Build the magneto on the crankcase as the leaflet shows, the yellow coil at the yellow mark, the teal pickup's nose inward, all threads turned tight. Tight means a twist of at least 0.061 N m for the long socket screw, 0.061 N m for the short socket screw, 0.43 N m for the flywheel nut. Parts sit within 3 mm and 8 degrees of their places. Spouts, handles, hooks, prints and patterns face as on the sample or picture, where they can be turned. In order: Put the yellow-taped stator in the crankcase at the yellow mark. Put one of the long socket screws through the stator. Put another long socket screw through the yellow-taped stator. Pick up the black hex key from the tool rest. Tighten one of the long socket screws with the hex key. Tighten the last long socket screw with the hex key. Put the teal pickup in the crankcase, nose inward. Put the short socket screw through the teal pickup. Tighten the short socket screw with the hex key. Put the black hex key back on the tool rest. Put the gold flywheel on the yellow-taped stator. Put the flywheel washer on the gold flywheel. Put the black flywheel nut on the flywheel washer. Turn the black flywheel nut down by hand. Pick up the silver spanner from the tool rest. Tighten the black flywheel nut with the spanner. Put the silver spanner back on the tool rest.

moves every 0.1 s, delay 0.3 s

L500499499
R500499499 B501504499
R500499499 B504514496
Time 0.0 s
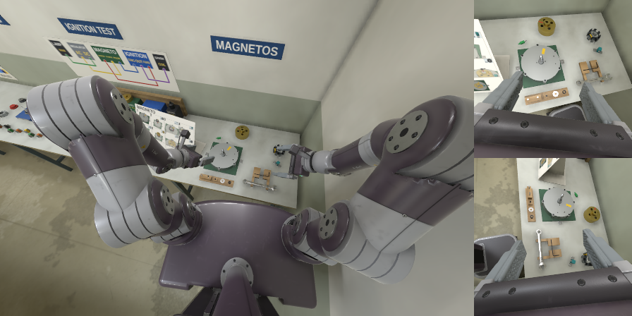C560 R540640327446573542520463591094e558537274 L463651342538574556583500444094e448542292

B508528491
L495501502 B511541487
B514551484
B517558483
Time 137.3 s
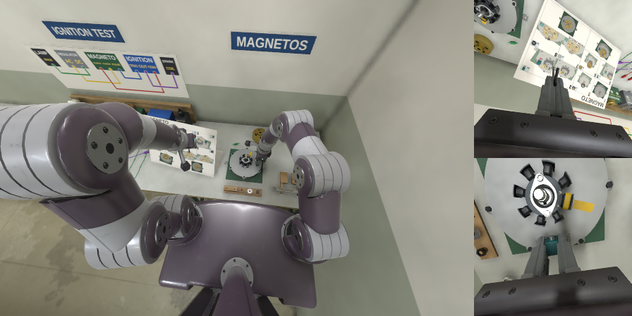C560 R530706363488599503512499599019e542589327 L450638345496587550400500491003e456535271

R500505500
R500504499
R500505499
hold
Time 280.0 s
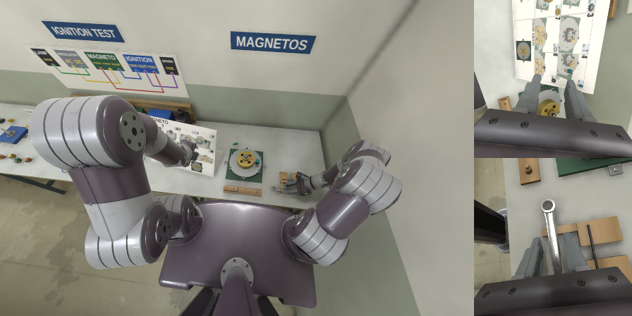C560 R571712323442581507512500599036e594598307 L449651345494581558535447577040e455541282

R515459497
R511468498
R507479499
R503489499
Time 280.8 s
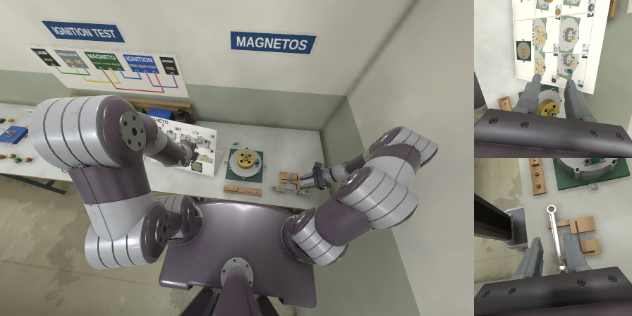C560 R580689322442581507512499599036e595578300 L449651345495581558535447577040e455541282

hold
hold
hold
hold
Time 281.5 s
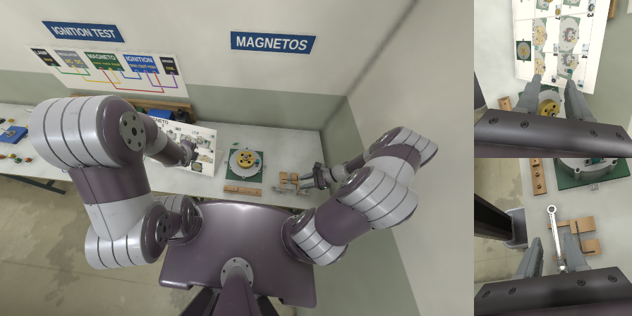C560 R580689322442581507512500599036e595578300 L449651345495581558535447577040e455541282

done
